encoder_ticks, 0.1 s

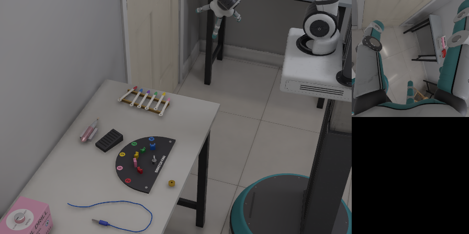R joints 2 6 140 -80 48 -139, 456 -201 1189, 24 -75 -62, -94 -34 5, 158, tips 0 -90 147, 112 -36 130, 53 73 147, -53 73 147, -112 -36 130. Torso joints 841. Base. Camera 158 1764 2300, 18 -74 -65, -97 -24 0
2076,2112,3639,1133,2598,467,158,0,-90,147,112,-36,130,53,73,147,-53,73,147,-112,-36,130,841,0,0,2048

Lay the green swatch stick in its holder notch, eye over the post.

2074,2115,3636,1135,2601,475,158,0,-90,147,113,-37,129,53,73,147,-53,73,147,-113,-37,129,841,0,0,2048
